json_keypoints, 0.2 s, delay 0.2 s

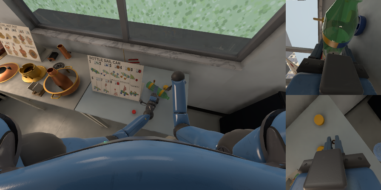R 575 -299 95, 36 -36 -86, -70 -71 0, 14. L 544 -114 60, 95 -31 -4, -4 3 -100, 61. Base. Camera 95 -1 803, 48 -1 -88, -2 -100 0
{"right": {"points": [532.2, -256.4, 198.9, 587.0, -287.1, 95.3, 563.4, -311.0, 95.3]}, "left": {"points": [430.3, -76.7, 65.6, 542.7, -112.8, 19.6, 545.6, -115.5, 100.9]}, "base": [0.0, 0.0, 0.000]}

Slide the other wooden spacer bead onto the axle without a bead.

{"right": {"points": [507.6, -181.4, 243.1, 560.8, -213.3, 139.2, 539.7, -234.7, 139.3]}, "left": {"points": [430.3, -76.7, 65.7, 542.7, -112.9, 21.0, 545.6, -115.5, 99.6]}}
